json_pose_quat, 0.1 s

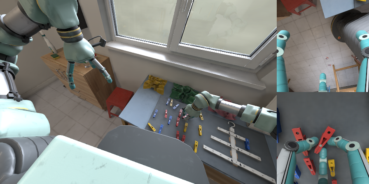R 495 -238 25, 3 3 -100, -78 -62 -4, 21, tips 0 -19 147, 16 10 147, -15 10 147. L 340 300 419, 0 0 -100, 0 -100 0, 142, tips 0 82 147, 71 -41 147, -71 -41 147. Base. Camera 100 22 679, 62 18 -76, 28 -96 0
{"right": {"position": [0.495, -0.238, 0.025], "rotation": [0.018, -0.900, 0.435, -0.007], "gripper": 0.021, "thumb": [0.000, -0.019, 0.147], "index": [0.016, 0.010, 0.147], "middle": [-0.015, 0.010, 0.147]}, "left": {"position": [0.340, 0.300, 0.419], "rotation": [0.001, 1.000, 0.000, -0.001], "gripper": 0.142, "thumb": [0.000, 0.082, 0.147], "index": [0.071, -0.041, 0.147], "middle": [-0.071, -0.041, 0.147]}, "base": [0.000, 0.000, 0.000]}

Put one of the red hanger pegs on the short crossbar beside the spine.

{"right": {"gripper": 0.012, "thumb": [0.000, -0.012, 0.144], "index": [0.012, 0.006, 0.144], "middle": [-0.010, 0.006, 0.143]}, "left": {"position": [0.339, 0.300, 0.419], "rotation": [0.000, 1.000, 0.000, -0.001]}}
